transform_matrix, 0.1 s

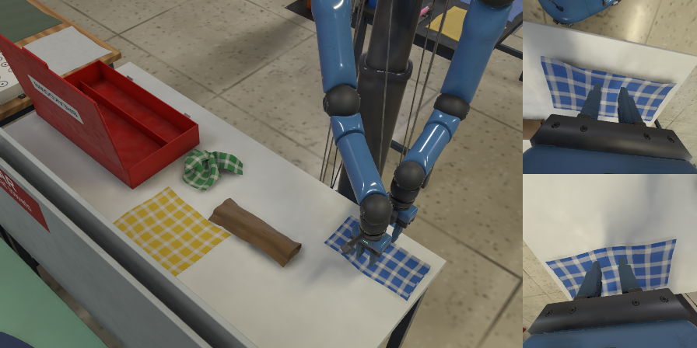R 548 20 57, -9 5 -99, -50 -87 0, 32. L 453 73 58, 9 -5 -99, 50 87 0, 32. Base. Camera 1484 -110 1305, -68 -13 -72, -21 98 3
right matrix: 0.861 -0.501 -0.090 0.548 -0.498 -0.866 0.053 0.020 -0.104 -0.001 -0.995 0.057; gripper: 0.032
left matrix: -0.861 0.500 0.091 0.453 0.497 0.866 -0.049 0.073 -0.104 0.003 -0.995 0.058; gripper: 0.032
base: 0.000 0.000 0.000

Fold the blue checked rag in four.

right matrix: 0.861 -0.501 -0.087 0.548 -0.499 -0.865 0.050 0.021 -0.100 0.000 -0.995 0.051
left matrix: -0.860 0.502 0.092 0.454 0.499 0.865 -0.048 0.074 -0.104 0.005 -0.995 0.052
